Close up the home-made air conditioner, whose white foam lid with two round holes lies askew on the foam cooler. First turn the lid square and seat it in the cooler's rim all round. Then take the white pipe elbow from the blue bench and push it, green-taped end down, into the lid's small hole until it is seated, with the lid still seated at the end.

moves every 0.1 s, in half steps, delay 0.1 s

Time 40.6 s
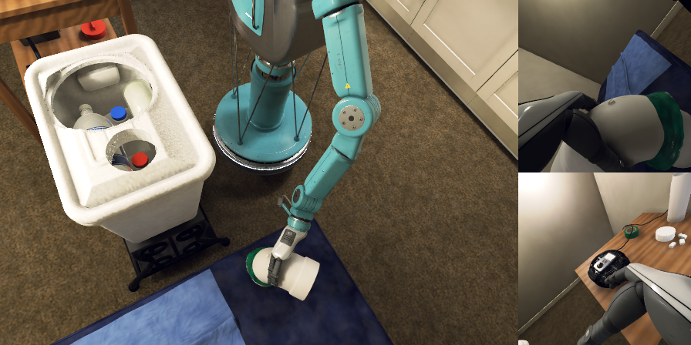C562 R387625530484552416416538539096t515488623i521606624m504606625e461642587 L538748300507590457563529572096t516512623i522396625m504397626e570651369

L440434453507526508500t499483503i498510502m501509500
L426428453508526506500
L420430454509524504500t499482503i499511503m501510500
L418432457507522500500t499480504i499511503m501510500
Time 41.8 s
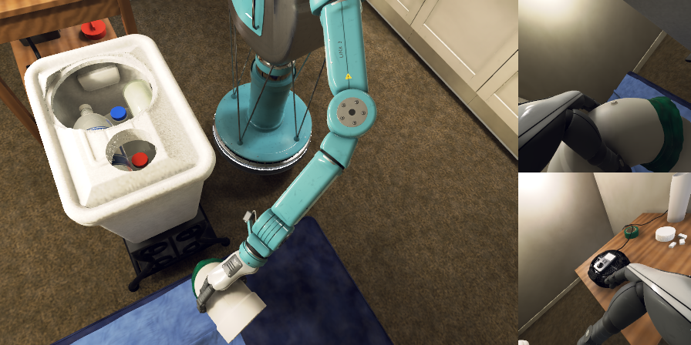C562 R386625530484552416416538539096t515488623i521606624m504606625e461641587 L494709279499595468586517549096t515511623i521397625m504398626e556633353

L439402482501508488500t500470504i498518504m502514500
L442398487501508488500t500468504i498519504m502514500
L449394495501508488500
L453392500500508490500t500466504i498520504m501515500
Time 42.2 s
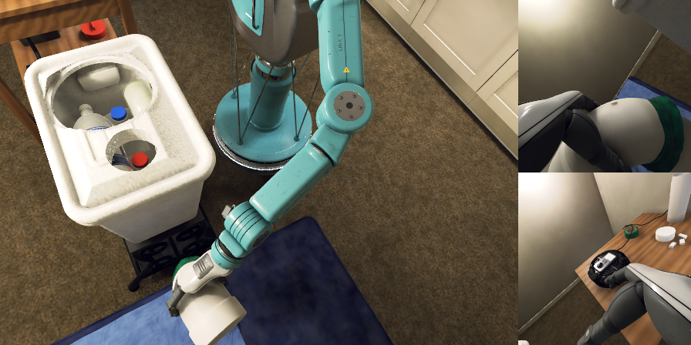C562 R386625530484552416416538539096t515488623i521606624m504606625e461642587 L483688276506595468589509544096t515512623i521397625m504398626e550626350

L458390506500506490500t500465504i498521504
L462390512500506493500t500463504
L464390518502506494500
L467392525501506496500t500461503i498523504m502516500
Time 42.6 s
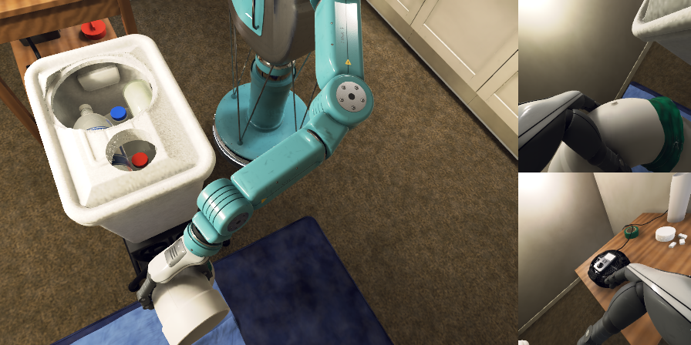C562 R386625530484552416416538539096t515488623i521606624m504606625e461642587 L475666278510594469592504540096t515512623i521397625m504398626e547619348

L467394535500506497500
L469396542500508497500t500459503i498524504m502517500
L469400552501508498500t500458502i498525503m502518499
L468406561502508501500e495470496
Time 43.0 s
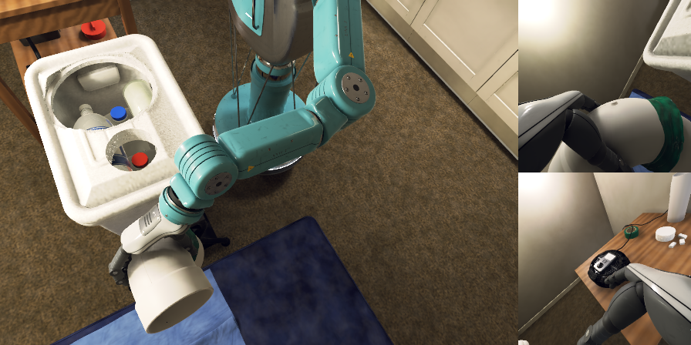C562 R386625530484552416416538539096t515488623i521606624m504606625e461642587 L468645287510594468594502535096t515511623i521397625m504398626e545613347

L466414570500508503500t500456502i498526504m502519500e495472496
L466422574499510504500i498528504m502521499
L463434584501512506500t500456501i498530504m502522499
L460448592500512507500
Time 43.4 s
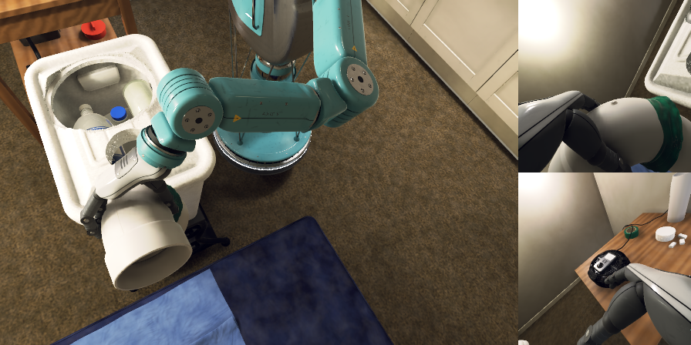C562 R386625530484552416416538539096t515488623i521606624m504606625e461642587 L460629302505594467596505529096t515510623i522396625m504397626e544609347

L457464600500512507500t500454500i497531503m502523499
L457480602501512508500t500452500
L459500604502512507500t501451500i497532503
L461516598501512506500
